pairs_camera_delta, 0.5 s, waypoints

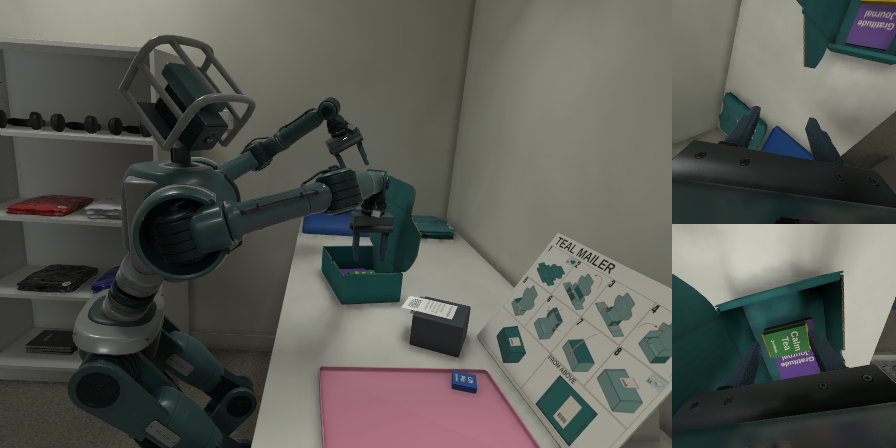R 91 89 1229, -7 97 25, -97 -1 -24, 65. L 67 -189 1473, 42 83 35, -87 49 -11, 64. Base. Camera 502, 7 -97 -25

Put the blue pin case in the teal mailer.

R: position x=+47 y=+46 z=-176 rotation rx=-1.0 ry=+10.0 rz=+3.0 grip=-2 | L: position x=+0 y=+0 z=+0 | base forward=+0 left=+0 turn_left=+0.0
